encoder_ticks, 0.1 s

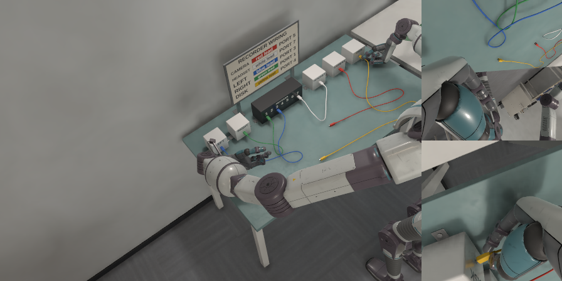R joints 34 33 -6 65 69 -77 136, 758 -426 46, 70 64 -31, -44 4 -90, 0, tips 15 56 149, 31 71 156, 9 55 79. L joints 60 54 -71 52 142 -115 51, 537 425 216, -49 -77 41, 18 37 91, 11, tips 21 -36 153, 23 -80 155, 9 -54 93. Torso joints 553. Base. Camera -248 924 1560, 58 -21 -79, -55 -81 -19
2433,2428,1978,2792,2835,1171,3597,0,15,56,149,31,71,156,9,55,79,2729,2668,1245,2636,3660,742,2633,11,21,-36,153,23,-80,155,9,-54,93,553,0,0,2048

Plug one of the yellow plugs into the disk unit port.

2438,2426,1975,2790,2831,1176,3597,0,24,75,141,30,39,141,9,55,79,2728,2665,1244,2630,3660,740,2631,11,21,-36,153,23,-80,155,9,-54,92,553,0,0,2048
